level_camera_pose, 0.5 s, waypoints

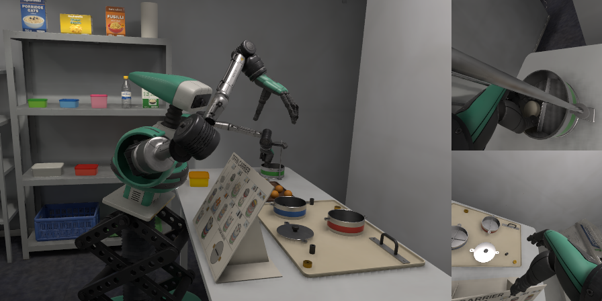R 157 143 1155, 0 100 0, 98 0 -20, 96, tips 15 -12 123, 21 106 124, 4 106 125, -13 107 122, -28 104 102. L 241 522 1987, -16 99 7, -36 1 -93, 19, tips 16 -23 124, 15 -69 125, 6 -44 66, -10 -41 59, -22 -41 53. Base. Camera 1312, 1 21 98, 100 -3 0
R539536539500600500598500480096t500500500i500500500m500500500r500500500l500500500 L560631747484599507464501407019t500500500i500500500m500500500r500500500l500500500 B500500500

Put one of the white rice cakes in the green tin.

L560631747484599507463501407024t500503500i500497500
